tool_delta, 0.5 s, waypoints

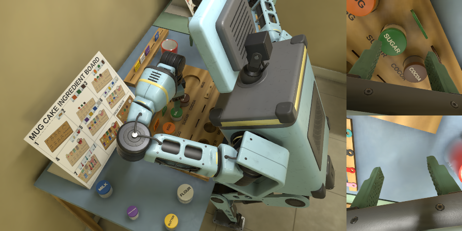R 113 794 978, 0 100 0, -100 0 -8, 64. L -8 834 665, 0 100 0, -37 0 93, 64. Base. Camera 941, -1 81 58, 100 1 0

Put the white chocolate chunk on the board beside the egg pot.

R500500500 L551644547500500507500 B500500500
